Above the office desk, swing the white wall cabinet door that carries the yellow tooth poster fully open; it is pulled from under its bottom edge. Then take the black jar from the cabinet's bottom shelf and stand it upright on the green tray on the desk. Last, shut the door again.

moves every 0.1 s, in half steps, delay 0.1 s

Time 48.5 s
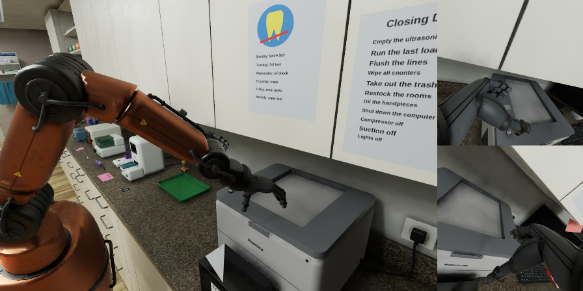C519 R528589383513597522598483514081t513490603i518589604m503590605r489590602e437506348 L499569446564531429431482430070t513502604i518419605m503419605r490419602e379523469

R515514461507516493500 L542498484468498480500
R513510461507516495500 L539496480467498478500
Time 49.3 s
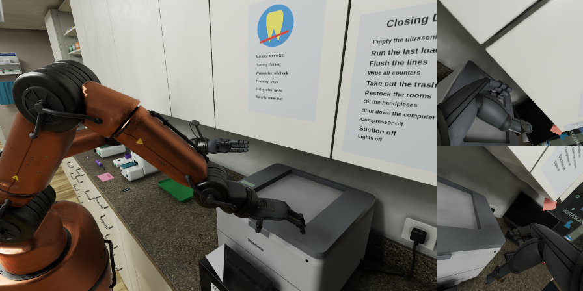C519 R534593366528592526596474487081t513490603i518589604m503590605r489590602e439509344 L515564439568474431426470439070t513502604i518419605m503419605r490419602e392559476

R510502457506516497500 L517488483466496484500
R508502456506516497500 L515490485464496484500
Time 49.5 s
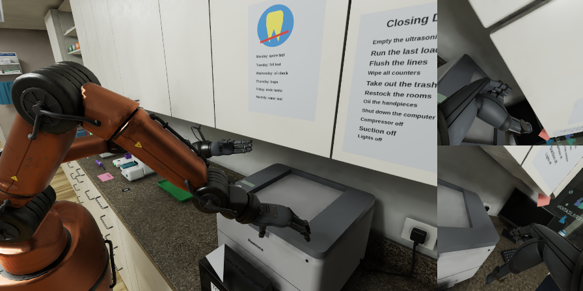C519 R536593361531591527595474481081t513490603i518589604m503590605r489590602e439509343 L518563437566461436425468442070t513502604i518419605m503419605r490419602e395567474

R508500458506516499500 L513490483464494484500
R508500458506516499500 L511490482464494484500
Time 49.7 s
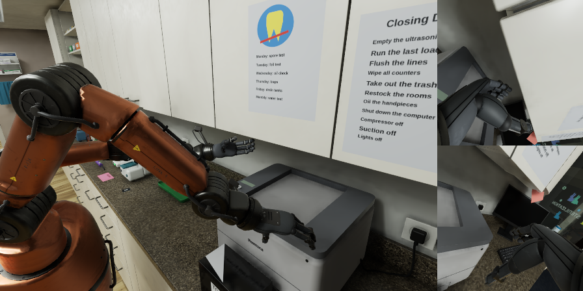C519 R537593356533591527593474474081t513490603i518589604m503590605r489590602e440510342 L519561436565449444424464445070t513502604i518419605m503419605r490419602e397574470

R509500460504514499500 L509488482464496484500
R509498462504514499500 L505490483465496486500
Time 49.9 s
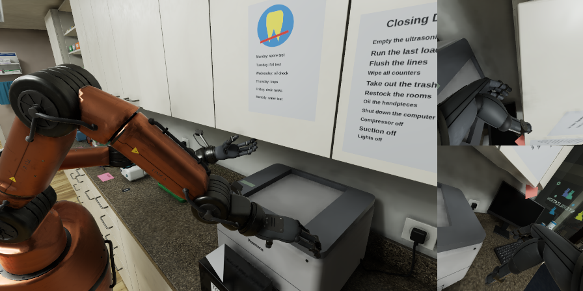C519 R538593352535590527591474468081t513490603i518589604m503590605r489590602e440510342 L520559434563438453423461449070t513502604i518419605m503419605r490419602e399580466

R507498464504514499500 L501488484467496488500
R506500466504512499500 L498488488470496489500e513510471
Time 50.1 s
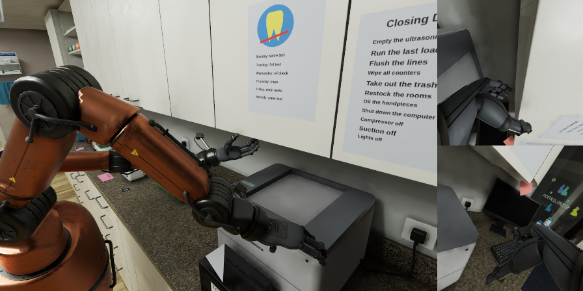C519 R539593348536589526589474463081t513490603i518589604m503590605r489590602e440510341 L521558433560429462422459453070t513502604i518419605m503419605r490419602e401584461

R505498473504508499500 L496492491476496490500e507500480
R503498481502506500500 L497496493482498493500e506498487
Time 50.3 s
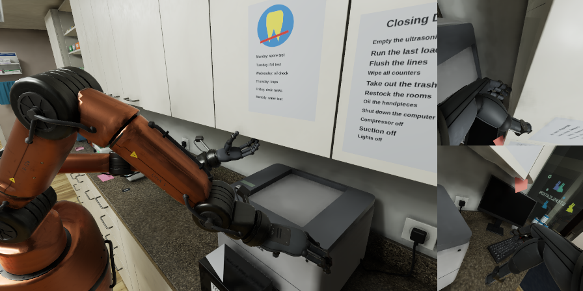C519 R540593344538589526588475459081t513490603i518589604m503590605r489590602e441511341 L521557432557423471421457456070t513502604i518419605m503419605r490419602e403586458

R500498492
hold
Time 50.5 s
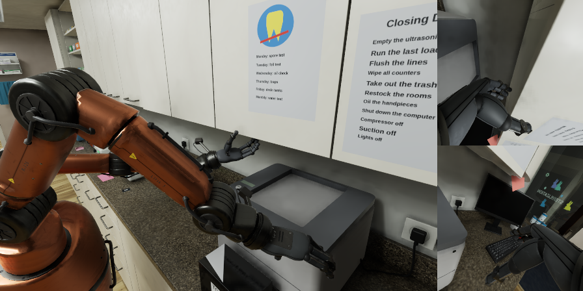C519 R540593342538589526587475457081t513490603i518589604m503590605r489590602e441511340 L520556431556421476420456459070t513502604i518419605m503419605r490419602e403585456

hold
hold
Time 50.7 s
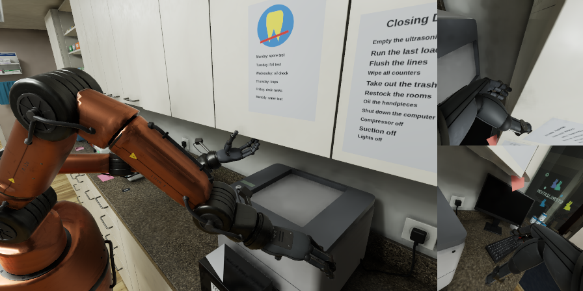C519 R540593342538589526587475457081t513490603i518589604m503590605r489590602e441511340 L520556431556421476420456459070t513502604i518419605m503419605r490419602e404585456

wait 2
L498498498
hold
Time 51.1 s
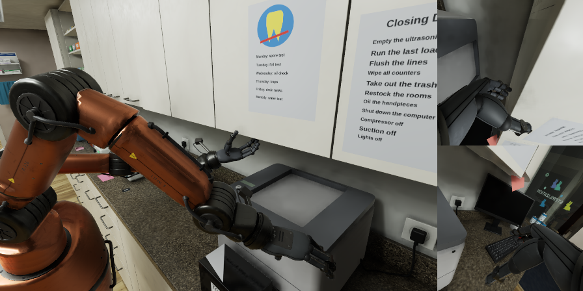C519 R540593342538589526587475457081t513490603i518589604m503590605r489590602e441511340 L520556431556421476420456459070t513502604i518419605m503419605r490419602e404585456

hold
hold
L500496500
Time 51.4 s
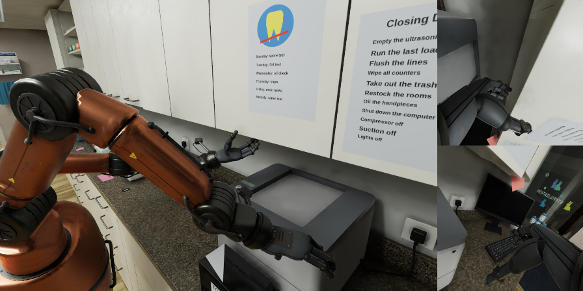C519 R540593342538589526587475457081t513490603i518589604m503590605r489590602e441511340 L520556431556421476420456458070t513502604i518419605m503419605r490419602e404585456

L500492502
L500488502
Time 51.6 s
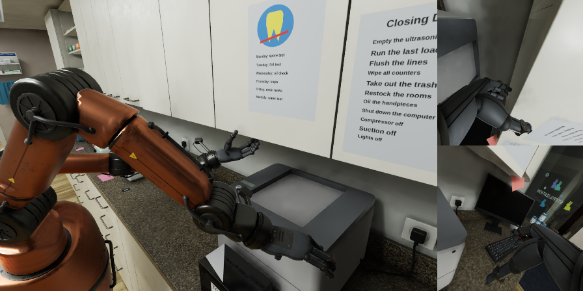C519 R540593342538589526587475457081t513490603i518589604m503590605r489590602e441511340 L520556431556421476420456459070t513502604i518419605m503419605r490419602e404585456

L500488502
L502488502
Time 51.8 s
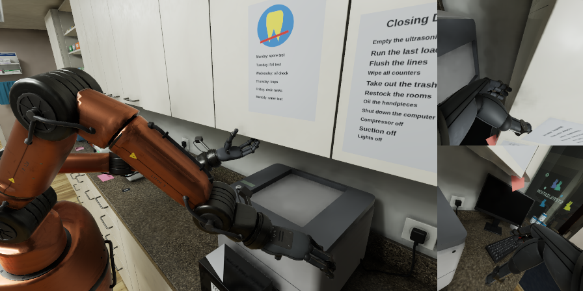C519 R540593342538589526587475457081t513490603i518589604m503590605r489590602e441511340 L520555432556421476420456458070t513502604i518419605m503419605r490419602e404585456

L502488502498500500500
L500488502
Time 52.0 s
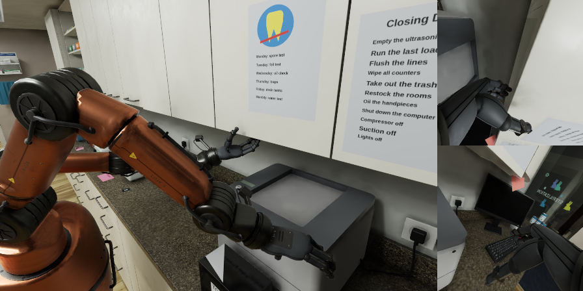C519 R540593342538589526587475457081t513490603i518589604m503590605r489590602e441511340 L521553432556421476420456459070t513502604i518419605m503419605r490419602e404584456

L500490500
L500490500
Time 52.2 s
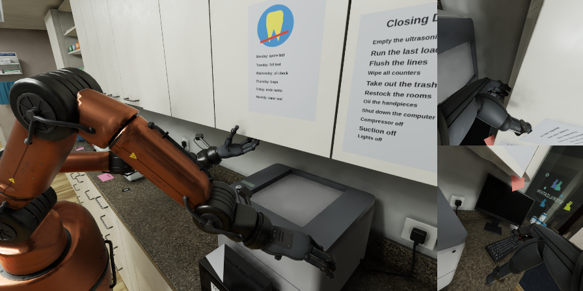C519 R540593342538589526587475457081t513490603i518589604m503590605r489590602e441511340 L521552432556421477420456459070t513502604i518419605m503419605r490419602e404583456

L500488500
L500488502
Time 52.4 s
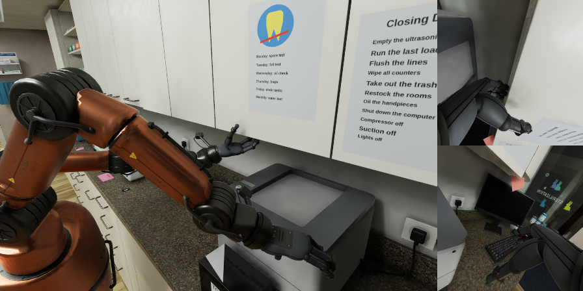C519 R540593342538589526587475457081t513490603i518589604m503590605r489590602e441511340 L521551432556421477420456459070t513502604i518419605m503419605r490419602e404582456

L498488500
L498500500
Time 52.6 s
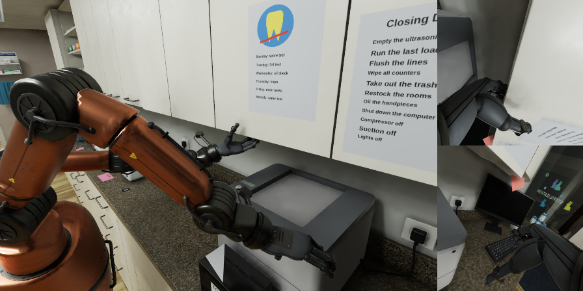C519 R540593342538589526587475457081t513490603i518589604m503590605r489590602e441511340 L521550432557421477421455459071t513502604i517418605m503419605r490419602e404582456

Li501502501
hold
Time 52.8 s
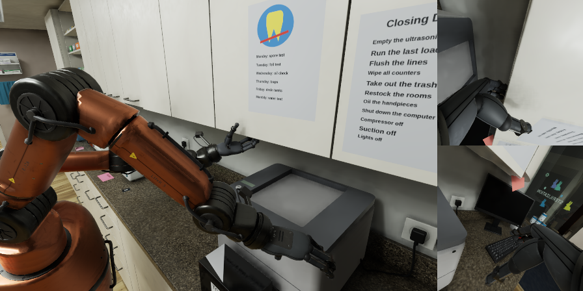C519 R540593342538589526587475457081t513490603i518589604m503590605r489590602e441511340 L521551432556421477420456459070t513502604i517419605m503419605r490419602e404582456

hold
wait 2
R505496485504506501500 L493498495496502499500
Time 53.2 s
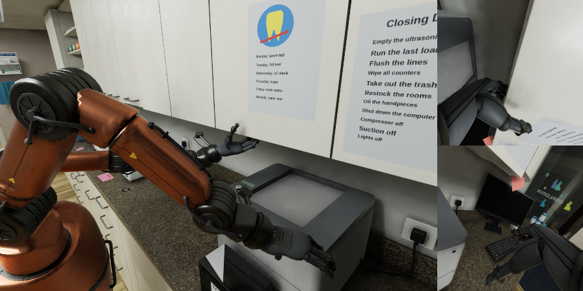C519 R540593342538589526587475457081t513490603i518589604m503590605r489590602e441511340 L521551432556421477420456459070t513502604i517419605m503419605r490419602e404582456

R513494469507512505500 L486498490489504498500i501502501
R513494469507512505500 L483498487489506498500
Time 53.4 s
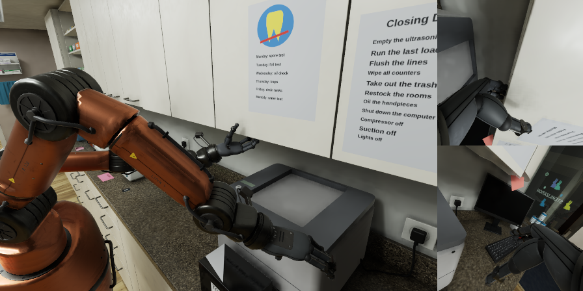C519 R541593341538589526586476455081t513490603i518589604m503590605r489590602e441511340 L520551432556420477420455460070t513502604i518418605m503419605r490419602e404582457

R510494478505510503500 L483498487491506498500
R507494482505508503500 L481498485493506497500i500503500
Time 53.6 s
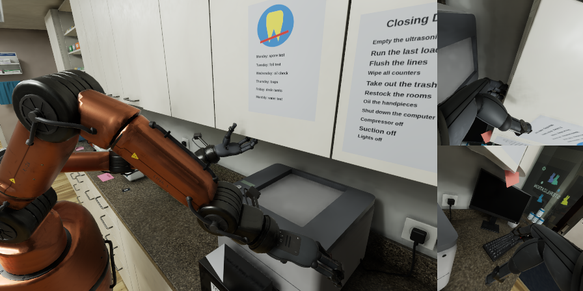C519 R542592338538589527585479451081t513490603i518589604m503590605r489590602e441512340 L519551431555419480419454464071t513502604i518418606m503419605r490419602e403583457

R508492486505506503500 L478498482493506495500
R507490484507508503500 L469496475491508496500i500503500e492506514
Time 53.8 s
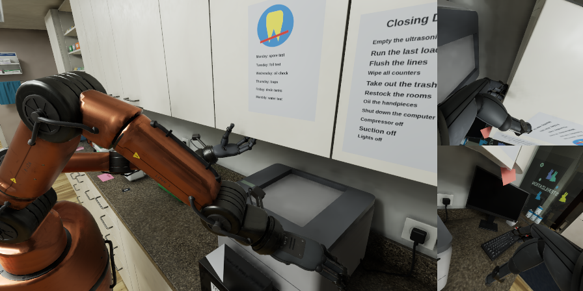C519 R544591336537589527583481448081t513490603i518589604m503590605r489590602e442512341 L517551430554418481418454466072t513502604i518418606m504417605r490419602e403584458

R507484484509508502500 L460496469489510496500m499506500e488500523
R508476486511508502500 L446496463487514496500i499505501m498508500e485506527
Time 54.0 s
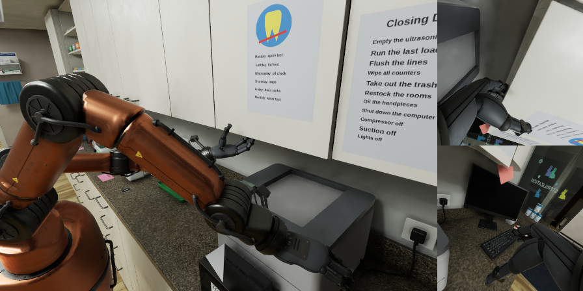C519 R545591335537589528582483445081t513490603i518589604m503590605r489590602e443513341 L515551428552416483416454470074t513502604i519417605m505413605r489417602e402585460

R506468491513508504500 L434494466485516497500m498509500
R509460506517504503500 L423492470484518499500i499505501m498509500r501502500
